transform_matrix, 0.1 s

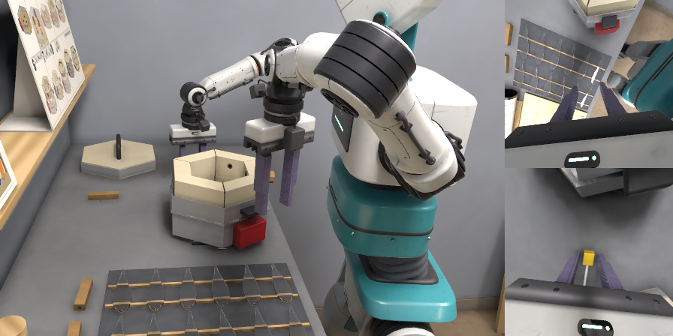R 491 -369 878, 0 -1 -100, 94 35 0, 42. L 278 140 1077, 0 0 -100, -77 -64 0, 53. Base. Camera 342 937 1493, -2 -92 -40, -100 -1 7
right matrix: -0.347 0.938 -0.003 0.491 0.938 0.347 -0.006 -0.369 -0.005 -0.005 -1.000 0.878; gripper: 0.042
left matrix: 0.644 -0.765 -0.002 0.278 -0.765 -0.644 -0.003 0.140 0.001 0.003 -1.000 1.077; gripper: 0.053
base: 0.000 0.000 0.000

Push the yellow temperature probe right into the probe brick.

right matrix: -0.347 0.938 -0.001 0.491 0.938 0.347 -0.006 -0.369 -0.005 -0.003 -1.000 0.875
